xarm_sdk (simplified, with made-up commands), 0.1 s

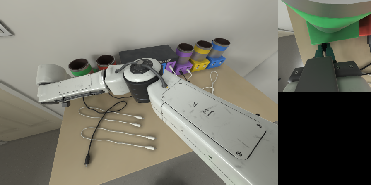R 908 423 49, 36 0 -93, 2 -100 0, 15. Base. Head -14 54. Camera 512 177 498, 56 -15 -81, -25 -97 0
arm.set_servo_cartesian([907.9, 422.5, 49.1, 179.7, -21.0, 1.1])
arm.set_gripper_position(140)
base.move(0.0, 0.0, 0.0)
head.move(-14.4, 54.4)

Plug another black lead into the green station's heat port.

arm.set_servo_cartesian([907.7, 421.6, 49.5, 180.0, -22.1, 1.0])
arm.set_gripper_position(240)
base.move(-0.1, 0.0, 0.0)
head.move(-14.6, 54.4)
